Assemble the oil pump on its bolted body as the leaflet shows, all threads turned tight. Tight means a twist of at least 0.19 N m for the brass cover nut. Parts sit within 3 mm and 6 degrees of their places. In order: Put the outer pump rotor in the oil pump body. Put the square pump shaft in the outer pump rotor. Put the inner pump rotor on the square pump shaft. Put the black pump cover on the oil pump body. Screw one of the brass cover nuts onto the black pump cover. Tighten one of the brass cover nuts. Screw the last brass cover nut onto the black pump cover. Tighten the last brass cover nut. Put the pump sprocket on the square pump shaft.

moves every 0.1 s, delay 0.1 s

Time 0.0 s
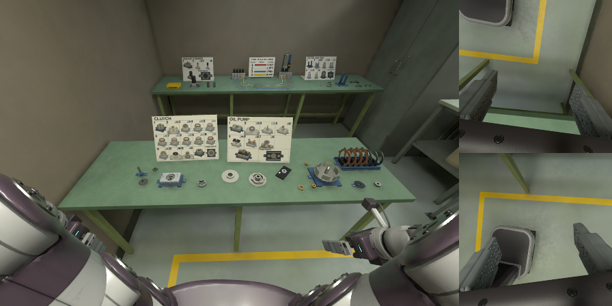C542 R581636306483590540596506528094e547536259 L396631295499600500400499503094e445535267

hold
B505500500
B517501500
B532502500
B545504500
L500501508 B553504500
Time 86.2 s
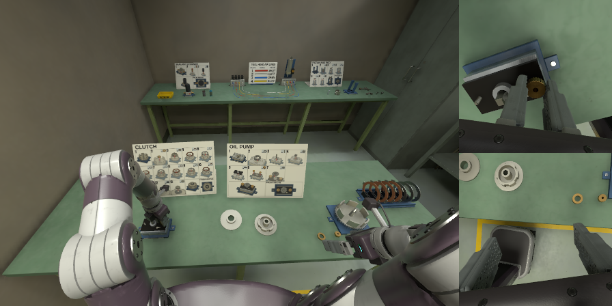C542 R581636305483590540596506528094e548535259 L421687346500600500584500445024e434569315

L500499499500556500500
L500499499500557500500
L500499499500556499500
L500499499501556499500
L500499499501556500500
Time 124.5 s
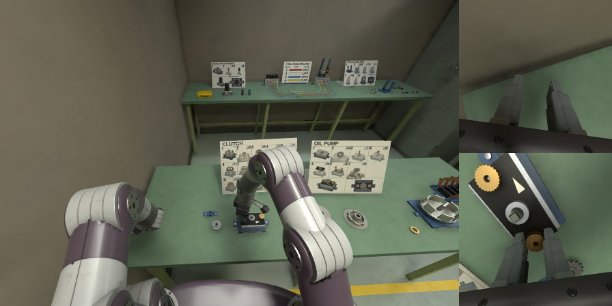C542 R515688351501600499456499410024e526570319 L399671339437571532545500589032e444568291

R501500499501556500500
R501500500501556500500
R501500500500556500500
R501500500500556500500
R501500500501556500500
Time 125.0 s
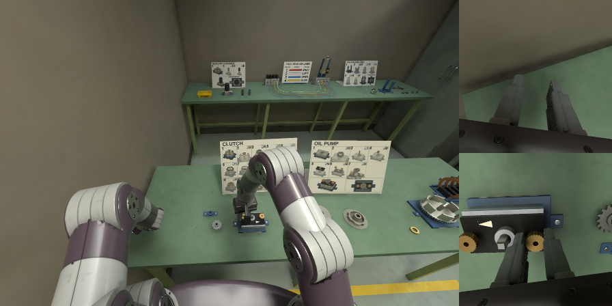C542 R515688351501600499400500491024e526570319 L399671339437571532545500589032e445568291

R501500500501555500500
R501500500500556500500
R501500500500556500500
R501500500501556499500
R501500499501556499500
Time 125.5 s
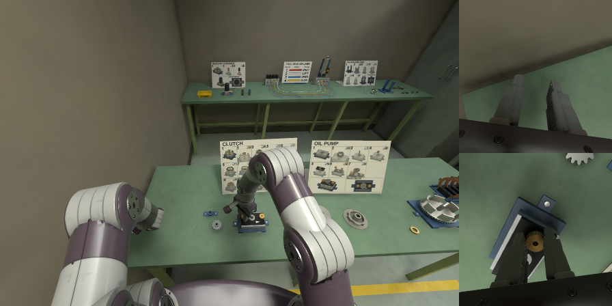C542 R515688351500600499441501580023e526570319 L399671339437571532545500589032e445568291

R501500499501556500500
R501500499500556500500
R501500499501556500500
R501500499501556500500
R501500499501556500500
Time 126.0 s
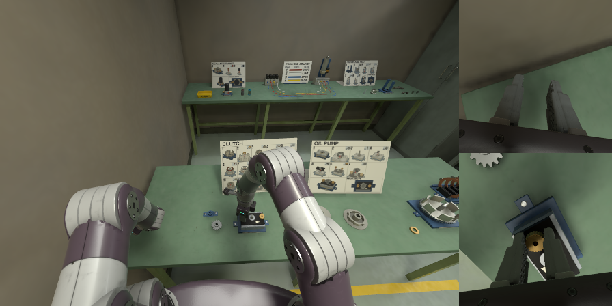C542 R515688351501600499538501592023e526570318 L399671339437571532545500589032e445568291

R501500499500553500500
R501499499500534500500
hold
hold
hold
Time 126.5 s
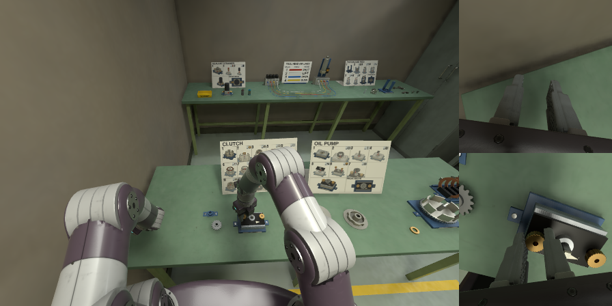C542 R515688351500600499584500554023e526570318 L399671339437571532545500589032e445568291

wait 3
R501499498
hold
hold
R501499498500477500510
R501499498500455500508
R501499499500445500500
R501499500500444500500
R501500500500444500500
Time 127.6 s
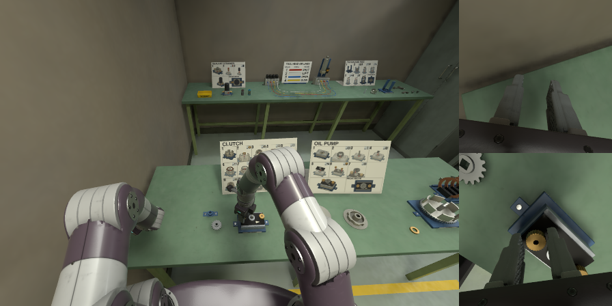C542 R515688351501600499546501589031e526570318 L399671339437571532545500589032e444568291

R500499499500444500500
R500499499500444500500
R501499499500444500500
R501500499499444500500
R501500499499444500500
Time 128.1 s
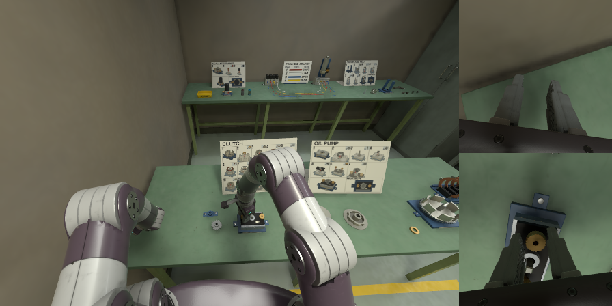C542 R515688351501600500447501585031e526570318 L399671339437571532545500589032e445568291

R501499499499444500500
R501499499500444500500
R500499499500444500500
R500499498500444500500
R501499499499444500500
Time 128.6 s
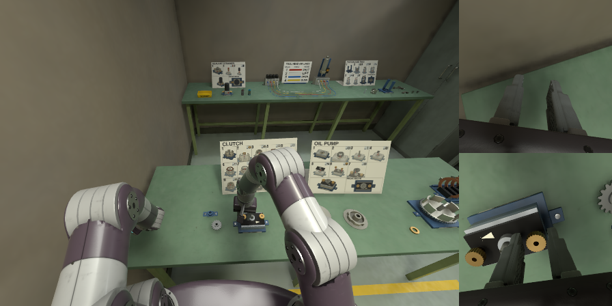C542 R515688351501600499400501498031e526570318 L399671339437571532545500589032e444568291

R501499499499444500500
R501499499500444500500
R500500499500444500500
R500500499500444500500
R501499499500444500500
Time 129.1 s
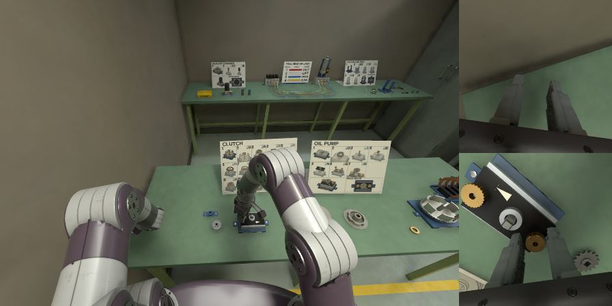C542 R515688351501600499450500414031e526570318 L399671339437571532545500589032e444568291

R501499499500444500500
R501499499499444500500
R501499499499444500500
R501499499500444500500
R500499499500445500500
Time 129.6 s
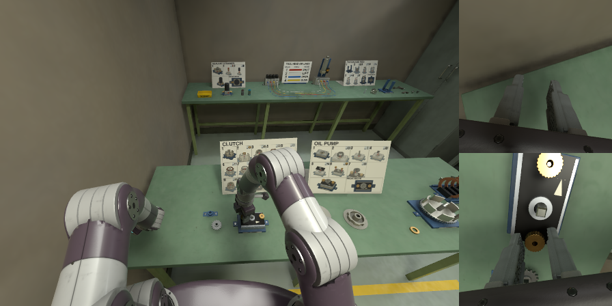C542 R515688351501600499548498412031e526570318 L399671339437571532545500589032e444568291

R500499499500444500500
R501499499500444501500
R501499499500451501483
R501500499500490500500
R500500499500531500500
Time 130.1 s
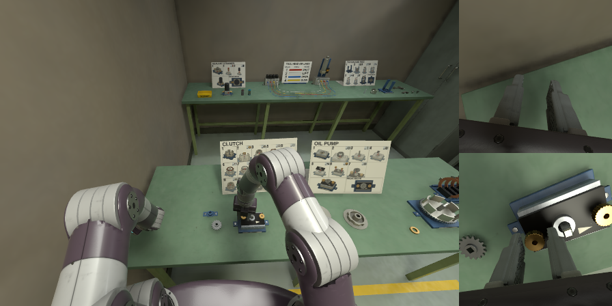C542 R515688351501600499600499492030e526570318 L399671339437571532545500589032e445568291

R501500499500552500500
R501500499500557500500
R501500499500557500500
R501500499500556500500
R501500499500556500500
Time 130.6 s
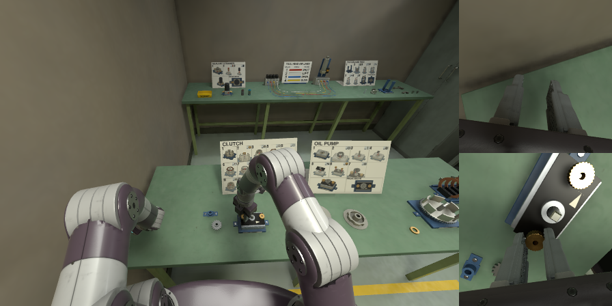C542 R515688351500600499563499422024e527570318 L399671339437571532545500589032e445568291

R502500499500556499500
R502500499500556499500
R502500498501556500500
R502500498501556500500
R502500498500556500500
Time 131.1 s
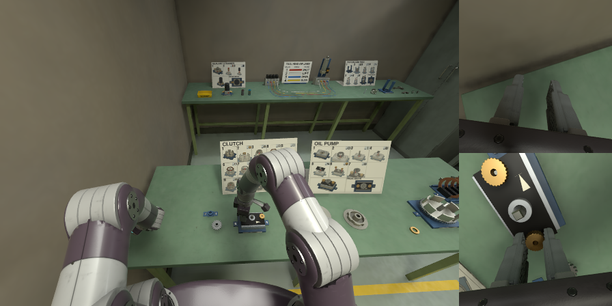C542 R515688351500600499466499406024e527570317 L399671339437571532545500589032e445568291

R501500498500556500500
R501500498500556500500
R501500498500556500500
R501500498500556500500
R501500498500556500500
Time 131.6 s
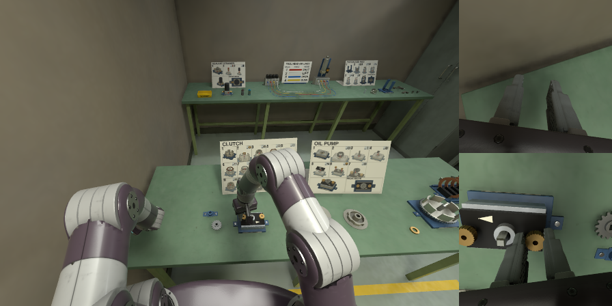C542 R515688351500600499402500480024e526571317 L399671339437571532545500589032e445568291

R501500498500556500500
R501500498500556500500
R501500498500556500500
R501500498500556500500
R501500498500556500500
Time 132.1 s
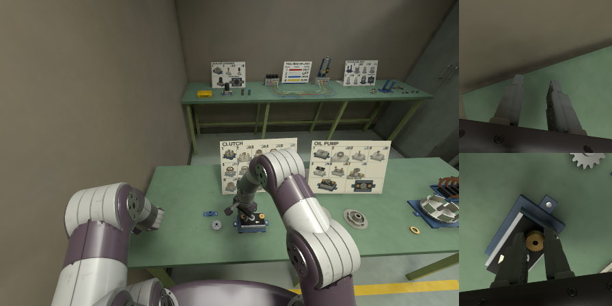C542 R515688351501600499433501574024e527571317 L399671339437571532545500589032e445568291

R501500498500556500500
R501500498500556500500
R501499498500556500500
R501499498500556500500
R501499499500556499500
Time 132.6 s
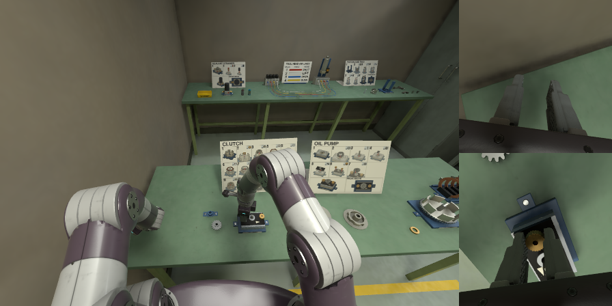C542 R515688351500600499528501596024e527571317 L399671339437571532545500589032e445568291

R501499499500552499500
R501499499501533500500
R501499499501513500500
hold
hold
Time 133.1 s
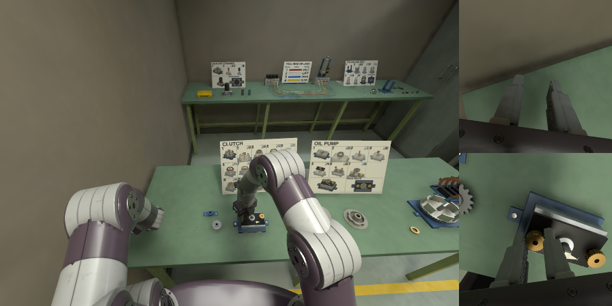C542 R515688351500600499584500554024e527571317 L399671339437571532545500589032e445568291

R501499499500477500510
R501499499500454500508
R501499499500444500500
R500499499500444500500
R500500499500444500500
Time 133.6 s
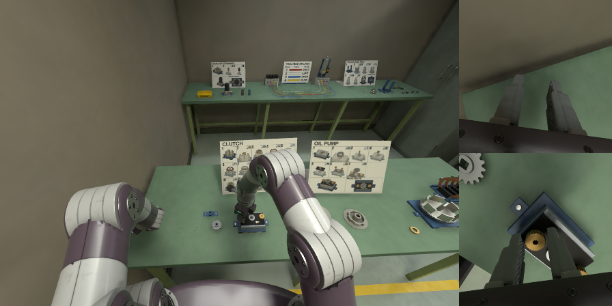C542 R515688351500600499545501589032e527571317 L399671339437571532545500589032e444568291

R501500499500444500500
R501499499500444500500
R501499499500444500500
R500499499499444500500
R500499499499444500500
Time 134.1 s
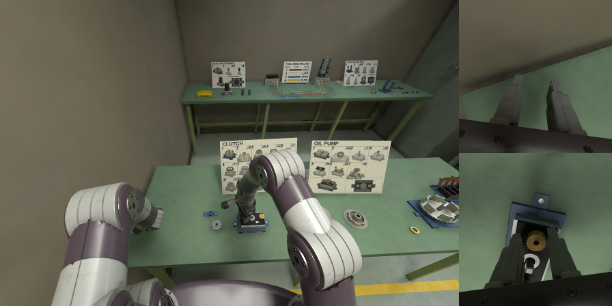C542 R515688351501600499447501585032e527571317 L399671339437571532545500589032e444568291

R501499500500444500500
R501499499500444500500
R501499499500445500500
R500500499500444500500
R501500499499444500500
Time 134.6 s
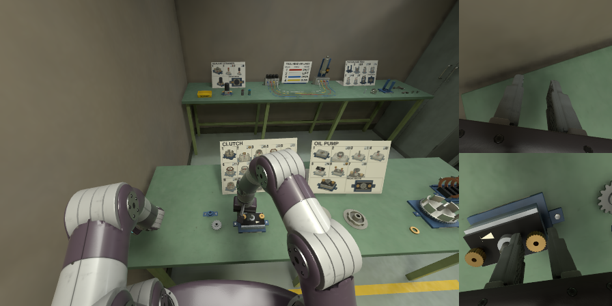C542 R515688351501600499400501499032e527571317 L399671339437571532545500589032e444568291

R501499499499444500500
R501499499500445500500
R500499499500444500500
R500499499500444500500
R501499499500444500500
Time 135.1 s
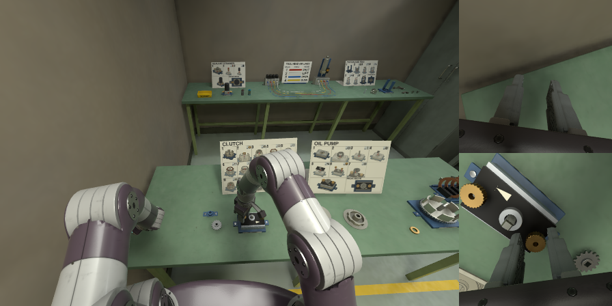C542 R515688351501600499450500414032e526571317 L399671339437571532545500589032e444568291

R501499499500444500500
R501499499500444500500
R500500499500444500500
R500500499500444500500
R501499499499444500500
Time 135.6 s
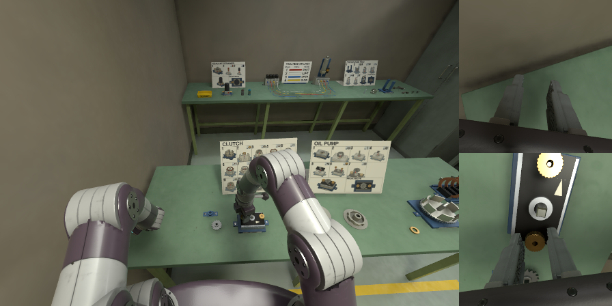C542 R515688351501600499548499412032e526571317 L399671339437571532545500589032e444568291

R501499499499444500500
R501499499500444501500
R500499499500451501483
R501499499500490500500
R501500499500531500500
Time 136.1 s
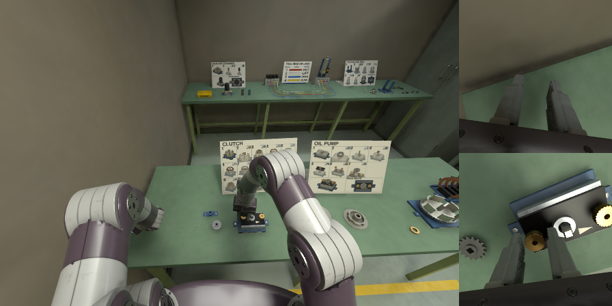C542 R515688351501600499600499492025e527571317 L399671339437571532545500589032e444568291

R501500499501552500500
R501500499501556500500
R501500499500557500500
R501500499500556500500
R501500499500556500500
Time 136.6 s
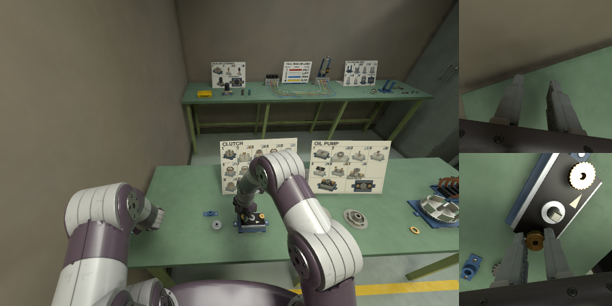C542 R515688351501600499571499429024e527571317 L399671339437571532545500589032e445568291

R501500499500556500500
R501500499500556500500
R502500499500556500500
R502500498500556500500
R502500498500556499500
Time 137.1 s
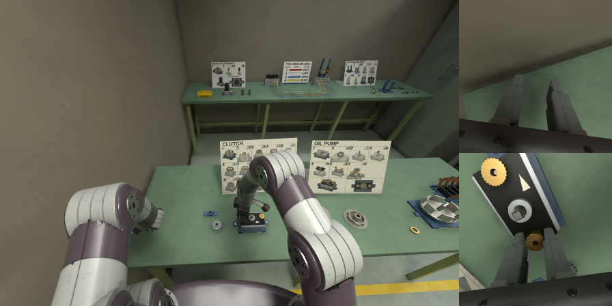C542 R515688351500600499466499406024e527571317 L399671339437571532545500589032e445568291

R501500498500556499500
R501500498501556500500
R501500498501556500500
R501500498500556500500
R501500498500556500500
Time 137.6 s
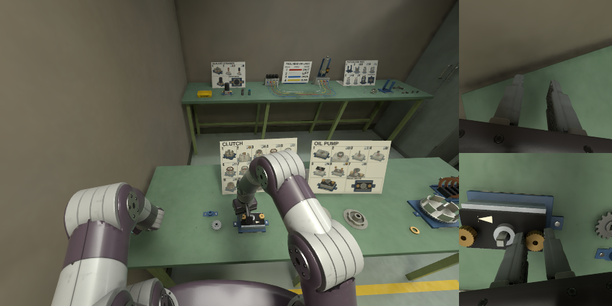C542 R515688351501600500402500481024e527571317 L399671339437571532545500589032e444568291

R501500498500556500500
R501500498500556500500
R501500498500556500500
R501500498500556500500
R501500498500556500500
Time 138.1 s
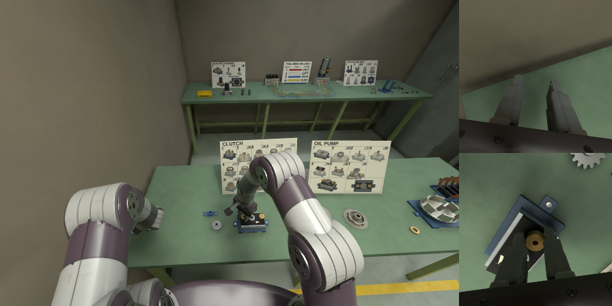C542 R515688351501600499433501574024e527571317 L399671339437571532545500589032e445568291

R501500498500556500500
R501500498500556500500
R501500498500556500500
R500500499501556500500
R501500499501556499500
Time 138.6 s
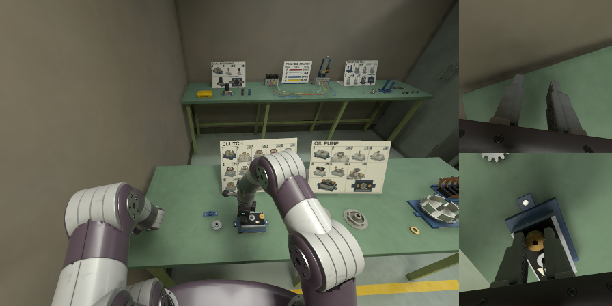C542 R515688351500600499529501596024e527572317 L399671339437571532545500589032e445568291

R501500499500552500500
R501500499500533500500
R501499499500512500500
hold
hold
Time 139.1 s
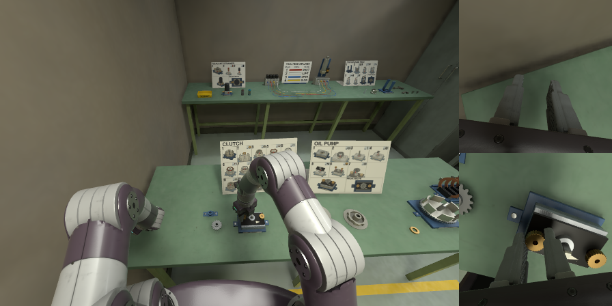C542 R515688351500600499584500554024e527572317 L399671339437571532545500589032e445568291

R501499499500477500510
R501499499500454500508
R501499499500444500500
R500499499500444500500
R500500499500444500500
